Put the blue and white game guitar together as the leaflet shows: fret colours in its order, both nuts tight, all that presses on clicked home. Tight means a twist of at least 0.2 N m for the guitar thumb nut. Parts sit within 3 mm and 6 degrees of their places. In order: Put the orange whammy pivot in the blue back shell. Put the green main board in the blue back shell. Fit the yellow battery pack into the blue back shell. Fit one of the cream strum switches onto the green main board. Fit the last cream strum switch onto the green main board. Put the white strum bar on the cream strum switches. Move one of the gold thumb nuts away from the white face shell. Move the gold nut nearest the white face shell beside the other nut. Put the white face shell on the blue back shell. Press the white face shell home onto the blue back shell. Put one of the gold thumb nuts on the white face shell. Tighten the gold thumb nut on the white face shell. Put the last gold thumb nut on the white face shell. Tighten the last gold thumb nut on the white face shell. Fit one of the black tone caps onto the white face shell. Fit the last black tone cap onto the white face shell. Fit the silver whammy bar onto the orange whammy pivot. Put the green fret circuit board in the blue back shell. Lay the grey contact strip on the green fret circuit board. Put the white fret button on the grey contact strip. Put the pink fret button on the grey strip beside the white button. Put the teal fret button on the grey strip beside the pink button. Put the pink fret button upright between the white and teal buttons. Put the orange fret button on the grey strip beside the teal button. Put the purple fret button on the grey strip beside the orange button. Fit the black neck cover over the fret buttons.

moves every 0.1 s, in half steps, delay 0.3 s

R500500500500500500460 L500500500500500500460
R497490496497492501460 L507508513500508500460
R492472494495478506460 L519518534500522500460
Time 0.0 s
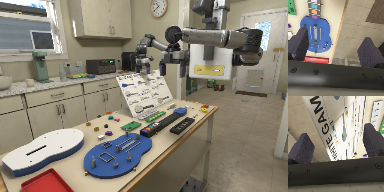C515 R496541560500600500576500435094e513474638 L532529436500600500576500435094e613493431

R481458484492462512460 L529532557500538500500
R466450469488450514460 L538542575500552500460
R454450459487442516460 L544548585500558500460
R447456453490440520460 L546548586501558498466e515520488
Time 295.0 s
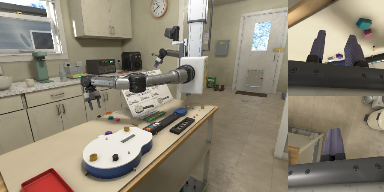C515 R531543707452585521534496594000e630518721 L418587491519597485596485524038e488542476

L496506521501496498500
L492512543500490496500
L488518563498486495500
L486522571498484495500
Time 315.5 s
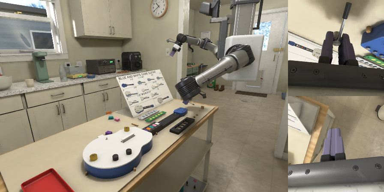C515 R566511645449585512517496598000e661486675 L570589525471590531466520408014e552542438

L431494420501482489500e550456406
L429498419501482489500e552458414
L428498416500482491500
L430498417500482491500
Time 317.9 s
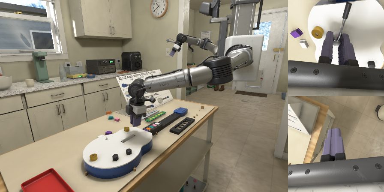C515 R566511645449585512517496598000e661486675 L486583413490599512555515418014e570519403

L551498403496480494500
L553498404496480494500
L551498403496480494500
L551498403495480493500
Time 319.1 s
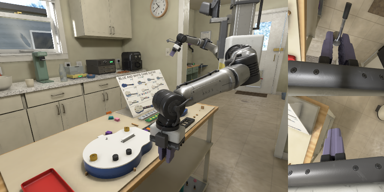C515 R566511645449585512517496598000e661486675 L517581351500600502585501447014e586518391

hold
hold
hold
hold
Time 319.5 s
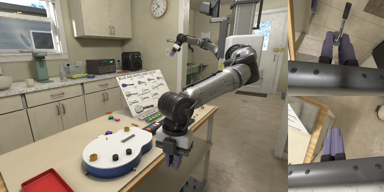C515 R566511645449585512517496598000e661486676 L518581348500600501586501449014e586517391

B501499500
B507496496
B518492490
B531486482
B542480477
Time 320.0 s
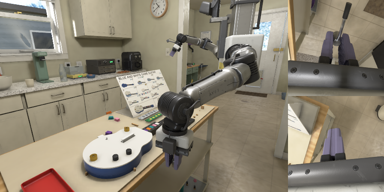C515 R566511646450585512517496598000e661486676 L518581349500600501586500448014e584517392

B551478473
B555478471
B554479470
B551481472
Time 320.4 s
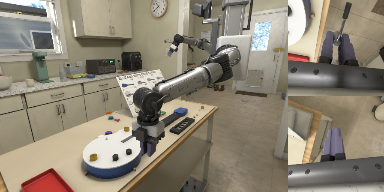C515 R559511664450585516524496597000e656486688 L492582372500600501582501443014e561517410

B544485476
B534490482
B520494489
B507497496
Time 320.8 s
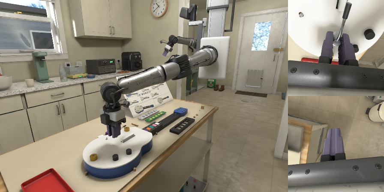C515 R551511689452585520532496595000e651486702 L457582404500600501576501436014e532517433

hold
hold
hold
hold
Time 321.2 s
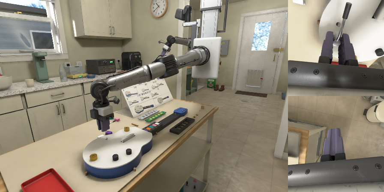C515 R550511691452585521534496594000e649486705 L453582408500600501576500435014e526517438

hold
hold
hold
L497506501
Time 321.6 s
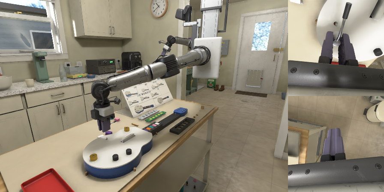C515 R551511691452585521534496594000e649486705 L453582408500600501576501435014e526517438

L497514501
L497518501
L497514501499502497500
L497508501
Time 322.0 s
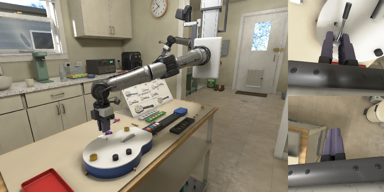C515 R550511691452585521534496594000e649486705 L452583408500600501576501435014e525518439

L500502500500500500500
hold
hold
L500510500500498500500
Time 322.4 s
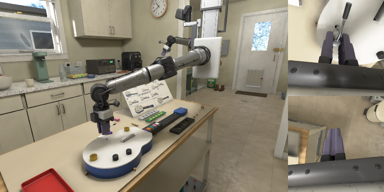C515 R550511691452585521534496594000e649486705 L452585408501600501575500434014e524519440

L501520498
L503522499499498502500
L502518501499498502500
L500514500
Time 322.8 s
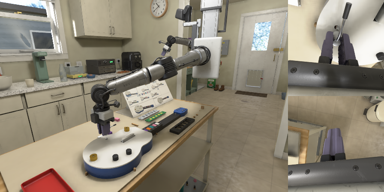C515 R550511691452585521534496594000e649486705 L452587407501600501576500435014e524521441

L498508499
L500504500
hold
hold
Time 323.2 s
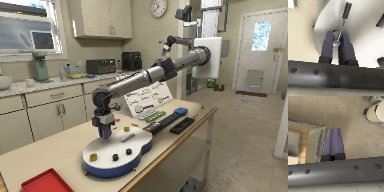C515 R550511691452585521534496594000e649486705 L453590408500600501577500436014e523522441

hold
hold
L500504500
L500508500
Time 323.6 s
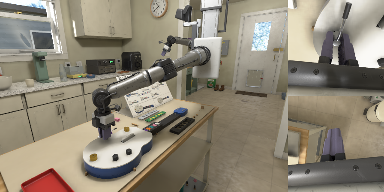C515 R550511691452585521534496594000e649486705 L453590407500600501577500436014e524522441

L499514502
L500516500
L499520502
L501524503
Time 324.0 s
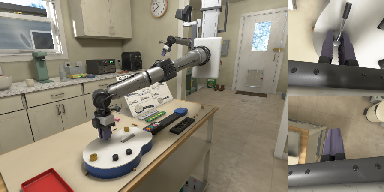C515 R550511691452585521534496594000e649486705 L453591407500600501577500436014e523523442

hold
hold
L503510504
L503502504
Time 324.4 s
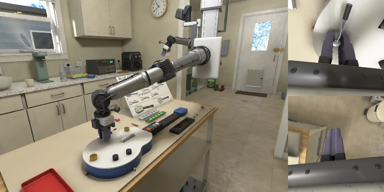C515 R550511691452585521534496594000e649486705 L452592407500600501577501436014e522523443

L502500501
L500498500
hold
hold
